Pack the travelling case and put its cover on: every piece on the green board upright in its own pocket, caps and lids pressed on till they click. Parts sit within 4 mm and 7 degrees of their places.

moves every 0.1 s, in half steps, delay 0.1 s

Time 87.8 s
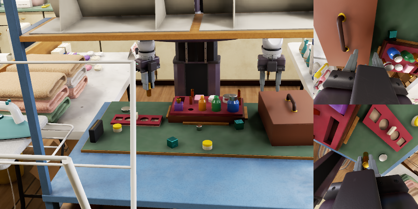C524 R488660654499600500423499436019e489536671 L598654614499600501401499517045e593540654

R589472448501470499500
R590472447500472500500
R590474447499472499500
R588482447500470497500
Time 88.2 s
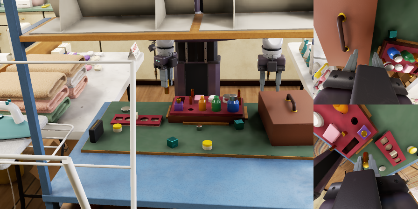C524 R507654642499600501438499421019e502534672 L598654614499600501401499517045e593540654

R586502448500472497500
R578526454499474499500
R553550466499482499500
R529562481499490499500
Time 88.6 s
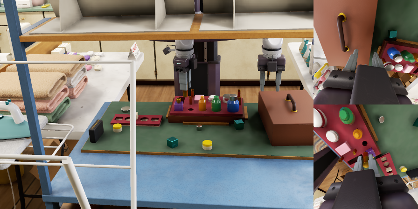C524 R523658632499600501454501411019e512543669 L598654614499600501401499517045e593540654

R513554490
R506536497499498499500
R501518501
hold
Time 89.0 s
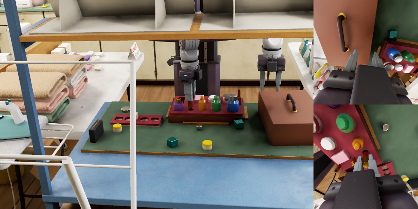C524 R525666631500600501456500410019e514550666 L598654614499600501401499517045e593540654

hold
R499504501
R500508503501498501500
R500516503
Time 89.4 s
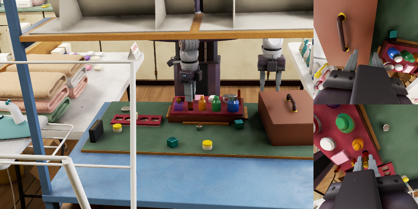C524 R525667631499600501456501410019e514551665 L598654614499600501401499517045e593540654

R499522501
R499528501
R499530501
R499524501
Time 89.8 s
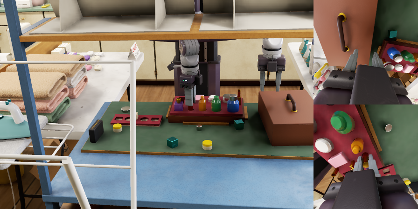C524 R525672631499600501456501410019e514555664 L598654614499600501401499517045e593540654

R500518503
hold
R499504501
hold
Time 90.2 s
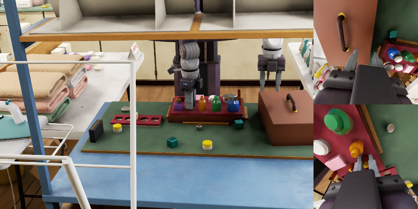C524 R525675631499600501456501410019e515557663 L598654614499600501401499517045e593540654

hold
R499500501499500501535
hold
hold
R500502503
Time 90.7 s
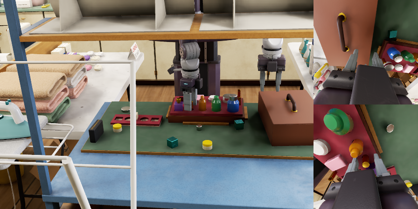C524 R525674631498600501456500410054e515557663 L598654614499600501401499517045e593540654

R500498503
R498482504
R494464506500502500500
R480446511500506500500
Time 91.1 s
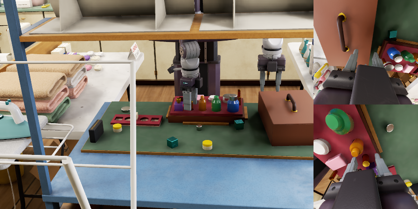C524 R525672631498600501456500410054e514553665 L598654614499600501401499517045e593540654

R460436516500508500500
R433456528501512499500
R410484536501518499500
R400510540500520500500
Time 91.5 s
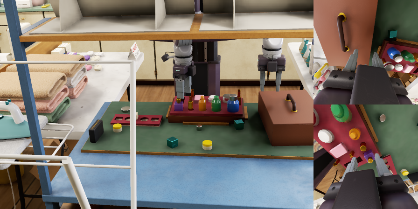C524 R514661636499600501449500414054e505542668 L598654614499600501401499517045e593540654

R400524540500520500500
R401530541501518501500
R401532541500518503500
R401534541499520501500
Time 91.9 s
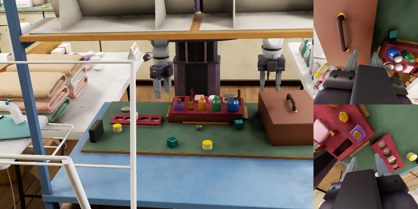C524 R493666644500600501438501422054e490543666 L598654614499600501401499517045e593540654

R400534540500520500500
R400534540501520501500
R401534541500518503500
R413530536499516501500
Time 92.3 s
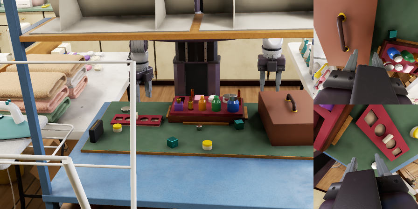C524 R472672652500600501427500432054e473548666 L598654614499600501401499517045e593540654

R429526529500514500500
R450524517500510500500
R467522509500506500500
R484514504
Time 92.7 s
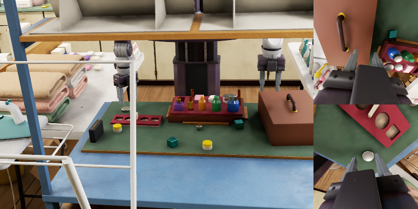C524 R459678658500600501421500439054e462553667 L598654614499600501401499517045e593540654

hold
hold
hold
R500520503499502501500
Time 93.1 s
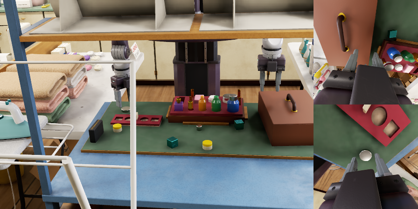C524 R458679658500600501421500439054e462553667 L598654614499600501402499517045e593540654

R500538503
R500536503
R500526500500500500500
R501514501
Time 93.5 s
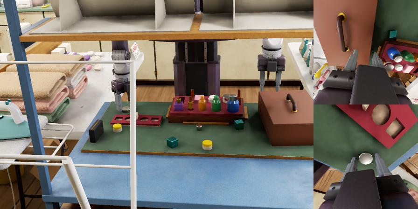C524 R457685658500600501420500440054e461560666 L598654614499600501401499517045e593540654

hold
hold
hold
R501502501500500500479
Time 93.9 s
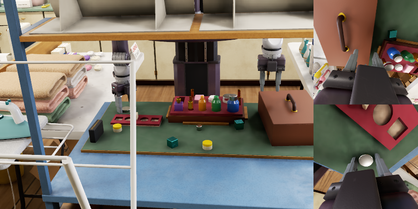C524 R458686658500600501420500440054e461560666 L598654614499600501401499517045e593540654

hold
R499500501
R499500501
R504496502
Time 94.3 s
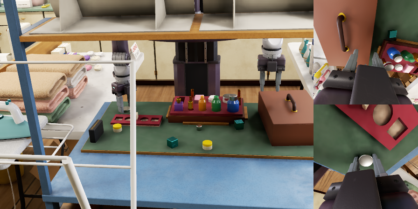C524 R458686658500600501420500440041e461560666 L598654614499600501401499517045e593540654

R513486502e507482493 Le499498501
R527478499500498500490e521474491 Le499498501
R550474497500496500500e544470494
R571474496500494500500e565472502 Le501502501
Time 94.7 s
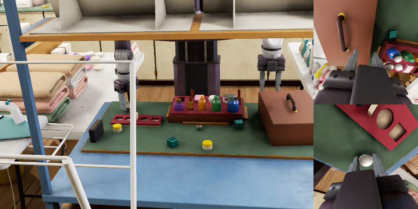C524 R464682657500600500421500439041e466556665 L598654614499600501401499517045e593540654

R586474498500494500500e578472506 Le501500501
R595472498500492500500
R596472497500492500500
R596474494500494500500e584470495 Le500498500
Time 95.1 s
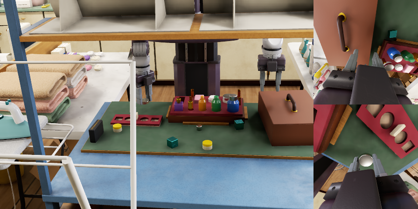C524 R483675656500600500424500435041e484549666 L598653614499600501401499517045e593540654

R596474494500494500500e583472501
R598472493500492500500e580474509 Le500498500
R598472493500492500500
R596472494501494499500
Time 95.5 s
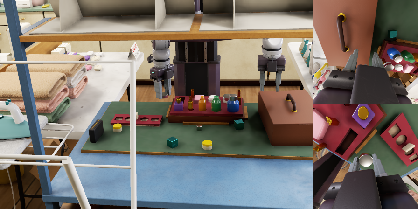C524 R504669654499600500428500431041e502544668 L598654614499600501401499517045e593540654

R598474493501494499500
R599480494499492499500
R601486493499492499500
R601496493501492499500
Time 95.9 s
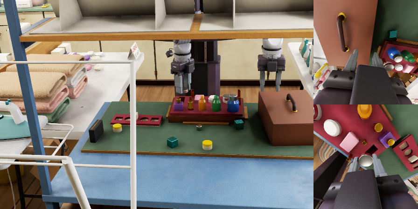C524 R524664652499600500431499427041e516541673 L598654614499600501401499517045e593540654

R601504493501494499500
R592512492500494497500
R578520495500494497500
R560520496499496499500
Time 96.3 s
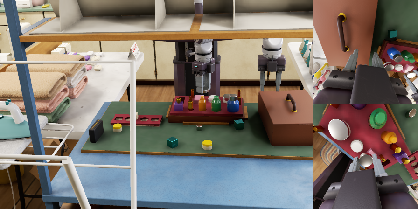C524 R544666650499600501435500424041e528547675 L598654614499600501401499517045e593540654

R541518497499498499500
R524514499499498499500
hold
hold
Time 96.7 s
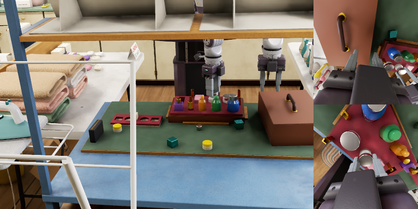C524 R550669650499600500436500423041e532550676 L598654614499600501401499517045e593540654

R499502501
hold
R499506501
R499512501
R499518501
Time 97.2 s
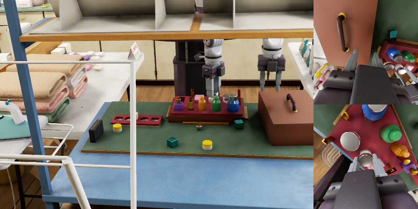C524 R550670650500600500436500423041e532551675 L598654614499600501401499517045e593540654

R500518503500500500500
R500514503
R499512501
R499510501
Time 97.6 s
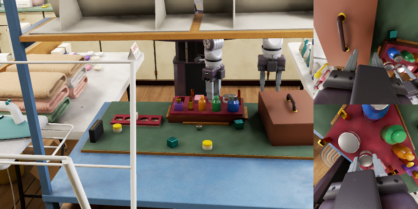C524 R550673650499600501436500423041e533554675 L598654614499600501401499517045e593540654

hold
hold
R497504503500500500510
R497504503500500500508
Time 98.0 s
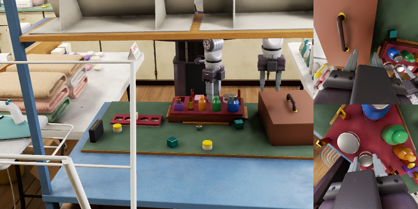C524 R550673650500600500436500423048e533554675 L598654614499600501401499517045e593540654

hold
hold
R501492501
R501478501
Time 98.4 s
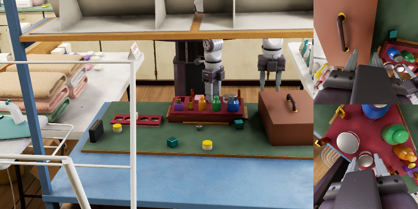C524 R550673650500600500436500423049e533554675 L598654614499600501401499517045e593540654

R500476500
R499488501
hold
hold
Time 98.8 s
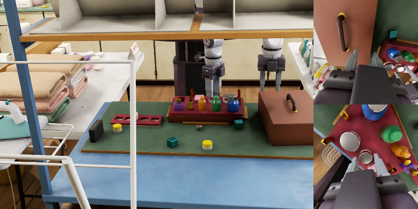C524 R550670650500600500436500423049e532551676 L598654614499600501401499517045e593540654

R499500501500500500463
hold
hold
R500502503
R501504501
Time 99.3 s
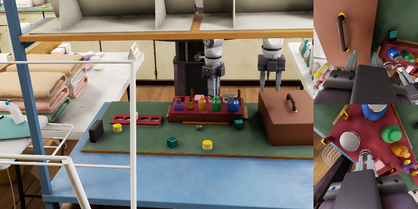C524 R550670650499600501436500423012e532551676 L598654614499600501401499517045e593540654

R500508500
R499512501
hold
hold
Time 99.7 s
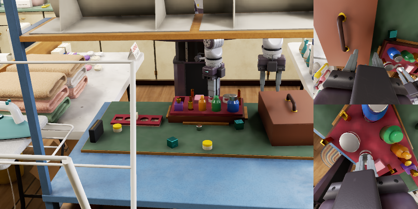C524 R550671649499600501436500423012e532552675 L598654614499600501401499517045e593540654

R499512501
R499518501
R499522501
R499526501
